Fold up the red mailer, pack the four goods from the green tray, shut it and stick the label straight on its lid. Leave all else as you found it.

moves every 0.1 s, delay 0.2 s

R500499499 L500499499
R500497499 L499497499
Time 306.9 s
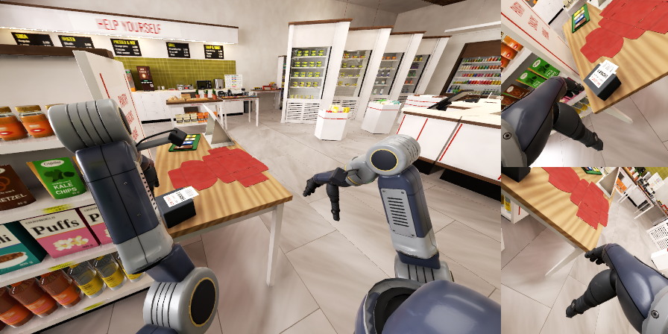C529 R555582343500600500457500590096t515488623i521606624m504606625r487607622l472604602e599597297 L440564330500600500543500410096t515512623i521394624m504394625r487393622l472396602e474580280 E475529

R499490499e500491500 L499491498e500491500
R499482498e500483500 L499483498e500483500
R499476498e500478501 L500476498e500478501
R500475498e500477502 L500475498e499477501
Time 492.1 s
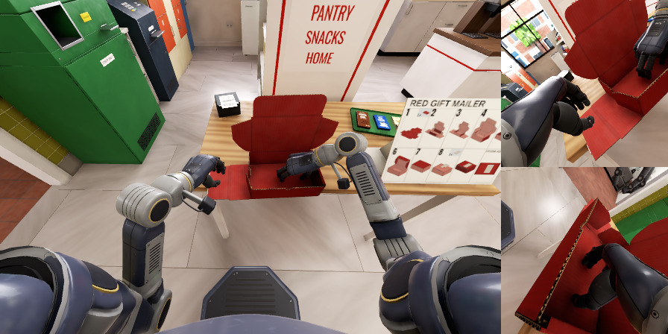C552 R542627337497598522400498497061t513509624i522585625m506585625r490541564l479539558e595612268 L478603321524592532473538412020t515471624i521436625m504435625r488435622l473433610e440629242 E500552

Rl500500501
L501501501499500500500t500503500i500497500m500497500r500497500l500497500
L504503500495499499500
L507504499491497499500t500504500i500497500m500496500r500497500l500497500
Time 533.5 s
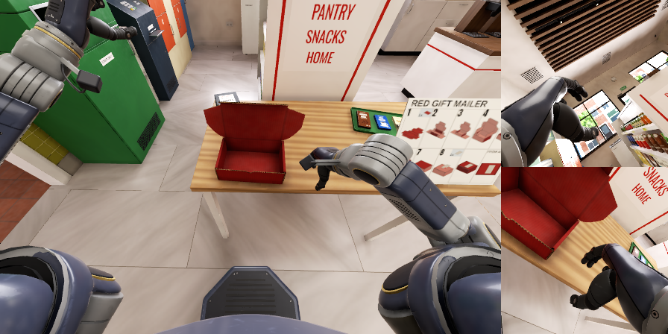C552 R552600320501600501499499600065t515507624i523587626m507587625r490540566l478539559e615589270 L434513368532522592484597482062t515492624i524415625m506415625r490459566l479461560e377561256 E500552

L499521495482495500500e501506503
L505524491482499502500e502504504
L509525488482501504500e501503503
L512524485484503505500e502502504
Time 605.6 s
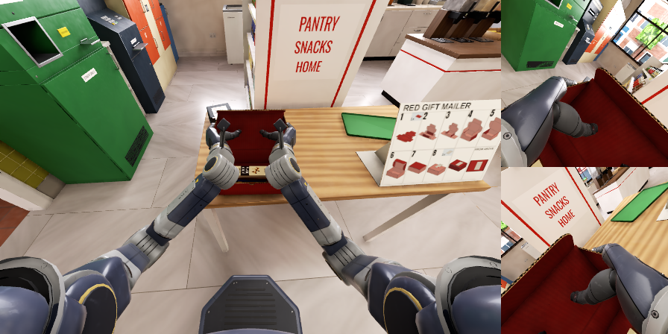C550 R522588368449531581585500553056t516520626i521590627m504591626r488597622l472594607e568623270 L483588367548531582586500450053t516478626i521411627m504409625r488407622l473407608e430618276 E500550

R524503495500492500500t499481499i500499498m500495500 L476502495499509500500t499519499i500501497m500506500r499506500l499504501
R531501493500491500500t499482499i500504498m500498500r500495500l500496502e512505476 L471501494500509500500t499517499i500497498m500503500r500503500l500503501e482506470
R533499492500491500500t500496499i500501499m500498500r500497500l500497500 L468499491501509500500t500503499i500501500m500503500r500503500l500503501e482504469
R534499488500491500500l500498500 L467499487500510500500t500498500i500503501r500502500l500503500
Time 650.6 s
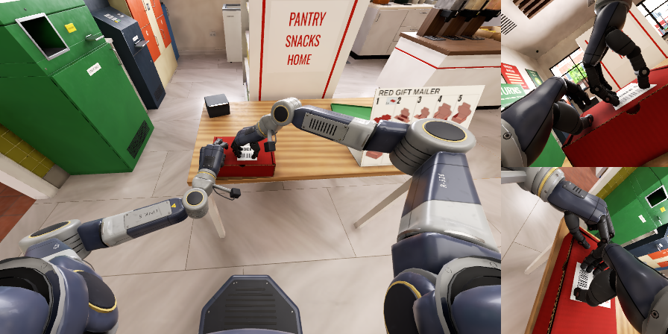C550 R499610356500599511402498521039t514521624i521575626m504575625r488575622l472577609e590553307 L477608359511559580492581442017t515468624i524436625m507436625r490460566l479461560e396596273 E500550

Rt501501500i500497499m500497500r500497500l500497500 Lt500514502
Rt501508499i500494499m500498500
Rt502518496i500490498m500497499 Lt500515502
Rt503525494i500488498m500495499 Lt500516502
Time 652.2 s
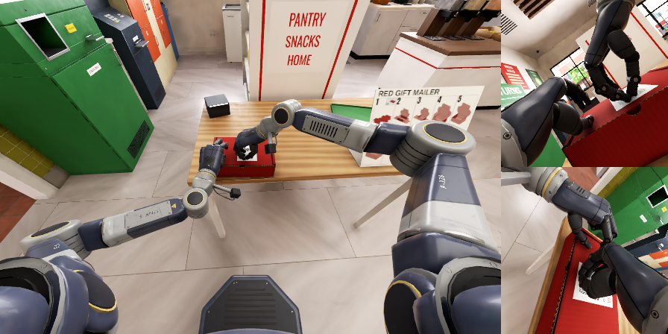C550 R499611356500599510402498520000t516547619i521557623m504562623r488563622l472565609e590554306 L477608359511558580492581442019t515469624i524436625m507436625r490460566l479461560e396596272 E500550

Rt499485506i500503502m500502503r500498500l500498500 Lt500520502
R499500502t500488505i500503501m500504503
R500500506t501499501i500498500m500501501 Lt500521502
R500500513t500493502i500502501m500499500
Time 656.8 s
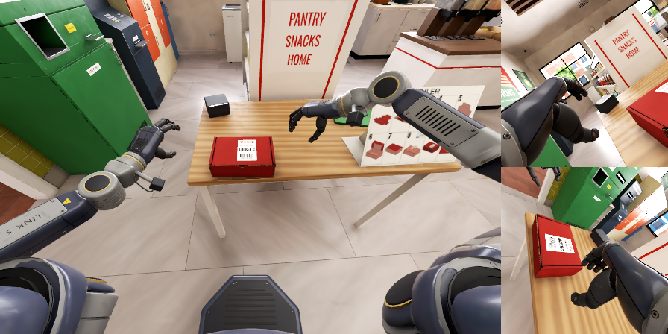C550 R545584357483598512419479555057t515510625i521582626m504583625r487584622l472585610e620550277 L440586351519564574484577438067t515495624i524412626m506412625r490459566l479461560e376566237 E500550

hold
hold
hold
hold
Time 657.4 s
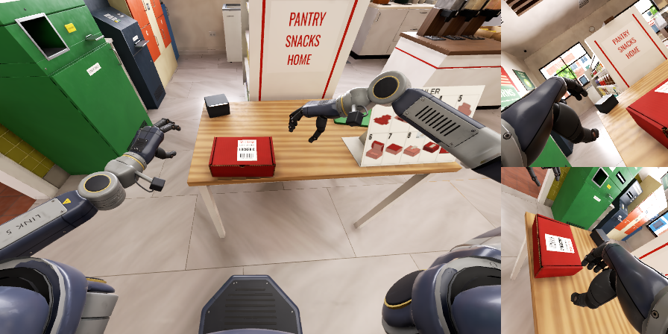C550 R545584357483598512419479555057t515510625i521582626m504583625r487584622l472585610e620550277 L440586351519564574484577438067t515495624i524412626m506412625r490459566l479461560e376566237 E500550

done
